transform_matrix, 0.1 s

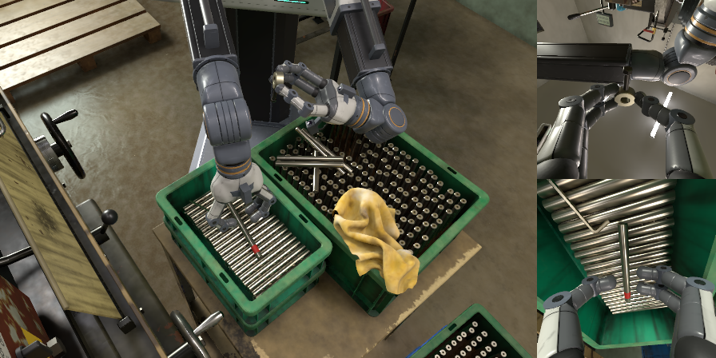R 726 86 890, 15 10 -98, -58 81 -1, 24, tips 0 -21 130, 12 20 131, -12 20 131. L 564 134 1103, 18 -85 49, 97 23 5, 19, tips 0 18 144, 12 -18 146, -12 -19 146. Camera 1119 163 1617, -56 -5 -82, -12 99 3
right matrix: -0.801 -0.581 0.146 0.726 -0.573 0.814 0.095 0.086 -0.174 -0.007 -0.985 0.890; gripper: 0.024; thumb: 0.000 -0.021 0.130; index: 0.012 0.020 0.131; middle: -0.012 0.020 0.131
left matrix: 0.160 0.971 0.179 0.564 -0.469 0.234 -0.852 0.134 -0.869 0.052 0.493 1.103; gripper: 0.019; thumb: 0.000 0.018 0.144; index: 0.012 -0.018 0.146; middle: -0.012 -0.019 0.146

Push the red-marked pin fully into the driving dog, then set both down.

left gripper: 0.005; thumb: 0.000 -0.008 0.131; index: 0.012 0.004 0.136; middle: -0.012 0.007 0.134
